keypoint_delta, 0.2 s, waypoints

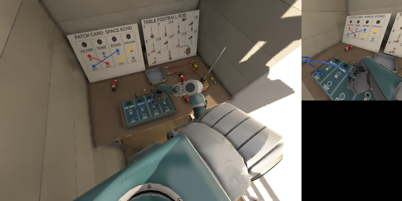R 18 553 284, -52 77 -36, -58 0 82, 9, tips 16 30 124, 15 64 125, 7 44 68, -10 40 61, -22 40 55. Head -30 63. Camera 1398, 0 89 45, 100 0 0

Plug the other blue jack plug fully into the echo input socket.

R500500500496500504503501495t499504500i500495500m499500506r500500505l501499504
